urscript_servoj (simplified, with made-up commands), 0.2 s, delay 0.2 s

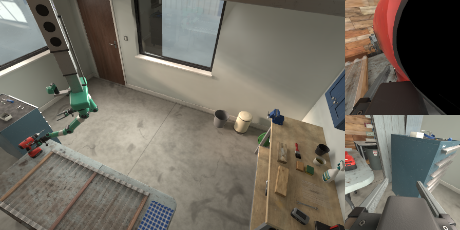R joints 0 -20 134 0 -42 0, 387 -199 873, 95 0 -31, 0 -100 0, 80. L joints -8 40 46 -69 -27 67, 674 211 865, 93 30 -23, 29 -95 -10, 70. Torso joints 184. Base. Camera -302 1851 2569, -30 -64 -70, -92 39 3
right: servoj([0.0000, -0.3485, 2.3411, 0.0008, -0.7396, -0.0006])
right: rq_move(0)
left: servoj([-0.1371, 0.7045, 0.7955, -1.2004, -0.4739, 1.1684])
left: rq_move(31)
set_torso([0.184])
set_base([0.000, 0.000, 0.0000])

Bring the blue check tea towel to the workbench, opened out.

right: servoj([-0.0002, -0.3476, 2.3413, 0.0006, -0.7405, -0.0003])
left: servoj([-0.1786, 0.5234, 1.1686, -0.9500, -0.6035, 0.8767])
set_base([0.000, 0.000, -0.0001])
